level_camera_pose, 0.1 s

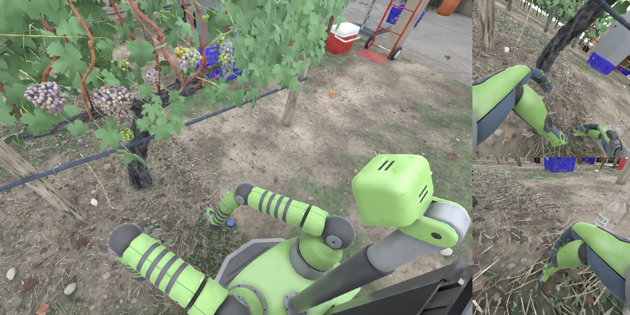R -141 1411 665, -46 88 9, 19 0 98, 24, tips 16 11 147, 15 68 143, 6 33 81. L -313 1210 477, 53 53 67, 79 0 -62, 103, tips 15 18 143, 23 -99 143, 6 -100 144. Camera 1438, 5 76 65, 100 -6 0
R465853416454588509519500598024t500500500i500500500m500500500 L422803369553553567579500438103t500500500i500500500m500500500

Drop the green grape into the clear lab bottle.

R465854416454588509519500598025t499499500 Lt500500499
